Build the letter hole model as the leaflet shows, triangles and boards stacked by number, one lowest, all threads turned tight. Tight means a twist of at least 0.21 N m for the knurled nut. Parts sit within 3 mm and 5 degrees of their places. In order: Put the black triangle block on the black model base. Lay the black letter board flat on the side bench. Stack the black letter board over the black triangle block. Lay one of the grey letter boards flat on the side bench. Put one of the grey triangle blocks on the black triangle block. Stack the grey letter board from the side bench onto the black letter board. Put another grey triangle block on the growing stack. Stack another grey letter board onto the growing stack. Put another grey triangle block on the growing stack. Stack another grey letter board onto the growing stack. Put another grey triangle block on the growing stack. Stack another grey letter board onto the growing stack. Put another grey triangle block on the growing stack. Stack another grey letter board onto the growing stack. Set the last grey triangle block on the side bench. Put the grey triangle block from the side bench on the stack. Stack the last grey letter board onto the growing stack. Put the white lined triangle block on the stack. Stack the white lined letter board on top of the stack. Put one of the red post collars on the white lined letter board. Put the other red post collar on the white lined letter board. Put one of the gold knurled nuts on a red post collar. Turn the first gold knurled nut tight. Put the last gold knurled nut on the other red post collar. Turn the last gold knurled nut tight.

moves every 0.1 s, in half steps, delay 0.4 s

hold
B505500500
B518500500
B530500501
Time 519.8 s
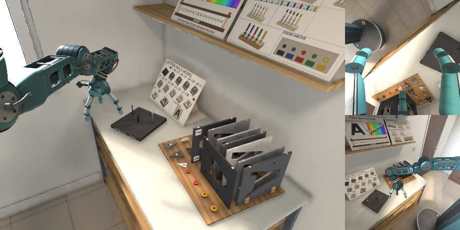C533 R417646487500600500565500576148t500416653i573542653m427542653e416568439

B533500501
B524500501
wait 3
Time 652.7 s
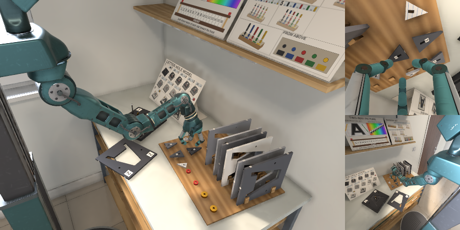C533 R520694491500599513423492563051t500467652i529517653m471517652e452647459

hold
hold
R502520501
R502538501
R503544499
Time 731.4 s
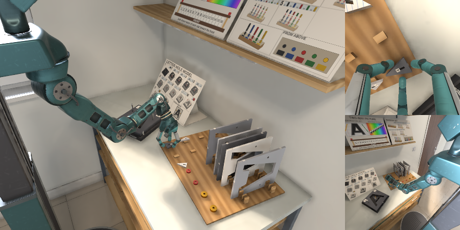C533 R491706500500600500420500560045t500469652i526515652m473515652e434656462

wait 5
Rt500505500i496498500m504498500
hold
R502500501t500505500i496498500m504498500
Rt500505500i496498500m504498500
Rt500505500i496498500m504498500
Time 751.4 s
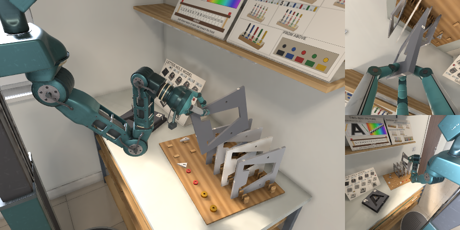C533 R521613436576556533456507590002t500485653i505503650m495503651e460647432

R509482551474464504500
R509482556476464505500
R508482562476460505500
R510484569476458505500
R507486577478458506500
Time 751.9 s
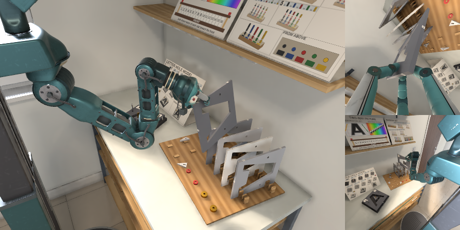C533 R523609448561570538430525567002t500485653i505503650m495503651e467639436

R501492590480454511500
R496502601484452517500
R491518603488456523500
R486538599493464527500
R482562584496476535500
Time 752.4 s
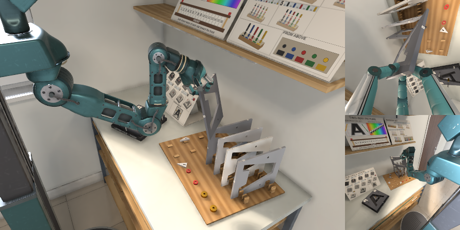C533 R524606465542581541410530533002t500485653i505503650m495503651e472631443

R480582568499490543500
R478596556501504548500
R474602550504514552500
R469602548511526557500
R465598546518536560500
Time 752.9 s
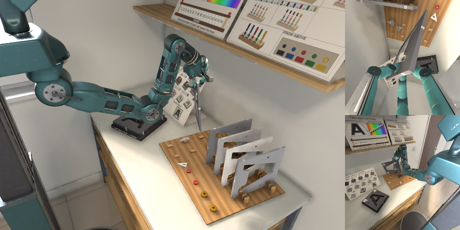C533 R520617490505591541400506499002t500485653i505503650m495503651e472624454

R460584548525542563500
R453564554532544563500
R442542560539538562500
R431528566545530558500
R421534562544522551500
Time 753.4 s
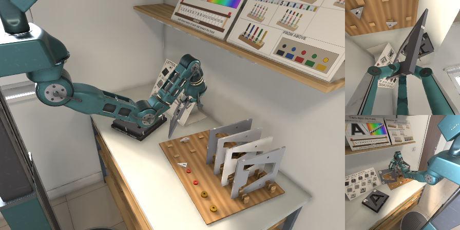C533 R509646506466575556416448519002t500485653i505503650m495503651e466633455

R414546555537514542500
R409556546530512537500
R407562539526512535500
R404566531522516535500
R406566523517518536500
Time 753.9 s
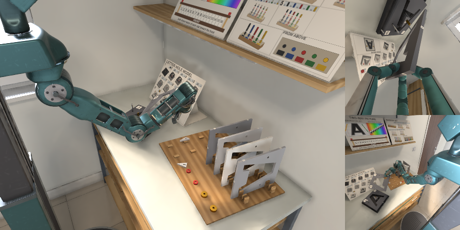C533 R492655522457533584455411512001t500485653i505503650m495503651e456646451

R417562512513518531500
R433554504508516527500
R451542499504512521500
R467530497502508516500
R483516499
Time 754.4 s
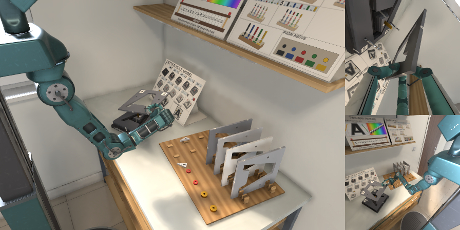C533 R467671531464502593487401497001t500485653i505503650m495503651e432663444

R496506500501502503500
R500500500
hold
R500500500500498500500
R500508500494496499500
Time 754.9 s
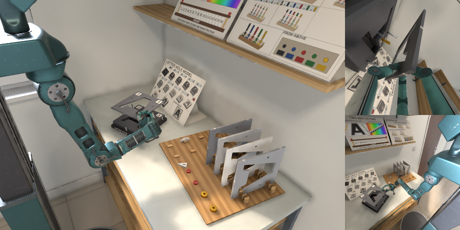C533 R457679531472495596501400496001t500485653i505503650m495503651e419668438

R503516499488496497500
hold
R500504500t500534476
hold
hold
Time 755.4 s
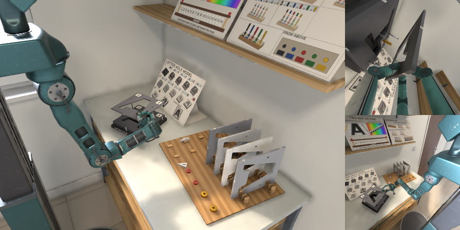C533 R457681530471499596501400499001t500485653i505503650m495503651e419668438

R498502499500500500500
R498508499500498500500
R500512500
R500512500
R500512500
